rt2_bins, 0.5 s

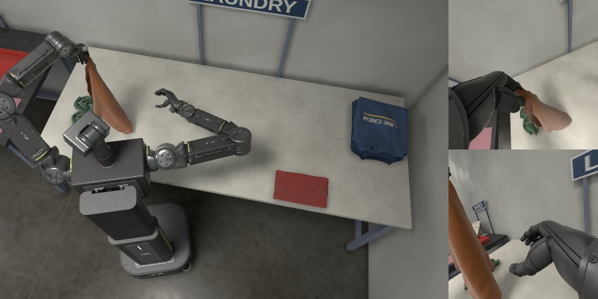R 442 -180 1100, 23 86 -47, 95 -9 30, 49, tips 12 8 104, 18 70 105, 3 70 105, -10 71 102, -23 73 92. L 502 71 1337, -14 -13 -98, -99 5 13, 0, tips 11 -47 99, 18 -46 105, 3 -44 104, -11 -41 102, -24 -42 92. Base. Camera -549 -325 2467, 44 -9 -89, -15 -99 2

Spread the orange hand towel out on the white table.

0 128 129 127 129 130 128 98 128 128 128 128 128 128 128 128 128 128 128 128 128 128 128 128 127 129 128 124 102 255 128 128 128 128 128 128 128 128 128 128 128 128 128 128 128 128 128 128
